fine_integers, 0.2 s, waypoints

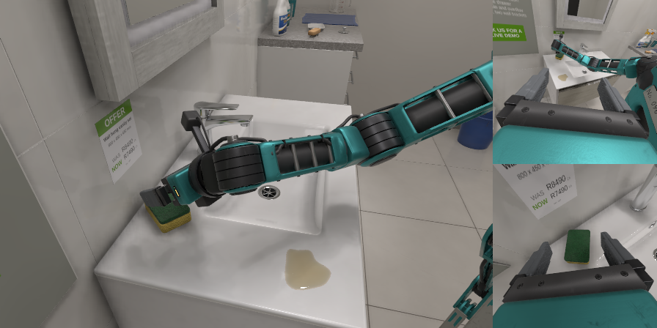R 608 -519 911, 24 -79 -57, -96 -29 0, 94. L 312 64 1191, 26 -93 -26, -96 -28 1, 94. Camera 729 -57 1275, -43 -70 -57, -85 52 0
60846,-51931,91109,19094,-14128,9994,9400,31171,6427,119074,16316,-12212,12417,9400

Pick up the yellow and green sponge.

61283,-52113,90665,19535,-14442,9495,9400,31165,6418,119078,16311,-12216,12413,9400
